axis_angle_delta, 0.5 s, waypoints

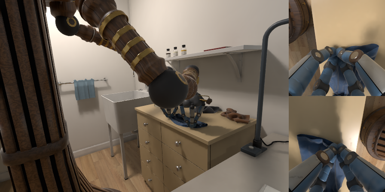R 601 -233 177, 0 0 -100, -71 71 0, 0, tips 0 -9 183, 10 2 184, -1 11 181, -11 0 181. L 602 -33 179, 0 0 -100, 71 70 0, 0, tips 0 9 181, 10 -1 181, -2 -9 183, -14 -2 181. Base. Camera 0 -781 494, 48 86 -18, 86 -50 -7

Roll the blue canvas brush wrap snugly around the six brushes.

right position: 0.3 0.1 1.8; thumb: 0.0 1.1 -0.5; index: -1.3 -0.2 -0.7; middle: 0.1 -1.1 -0.6; ring: 1.0 0.0 -0.6
left position: 0.2 -0.1 1.8; rotation: 0.64 0.77 -0.01 0.1; thumb: 0.0 -1.4 -0.8; index: -1.8 0.1 -1.0; middle: 0.2 1.8 -1.0; ring: 1.7 0.2 -1.0
base: 0.1 0.0 0.0
